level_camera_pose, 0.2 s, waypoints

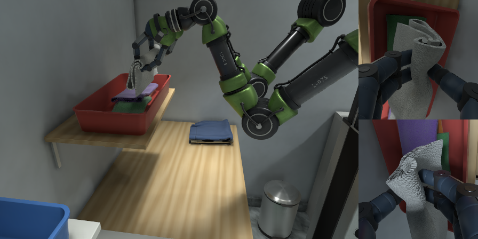R -89 164 913, -54 83 8, 81 55 -19, 4, tips 0 -13 145, 12 8 148, -12 7 148. L -113 164 740, -54 84 7, -84 -55 5, 5, tips 0 13 146, 12 -9 147, -12 -8 148. Base. Camera 806, 0 43 90, 100 0 0
R478541478446583508581555481004t500500500i500500500m500500500 L472541435446584507416445505005t500500500i500500500m500500500 B500500500

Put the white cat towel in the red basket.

R469541480446584508581555480000t500534480i500472484m500472484 L463541437446584507416446505000t500466479i500528485m500528484
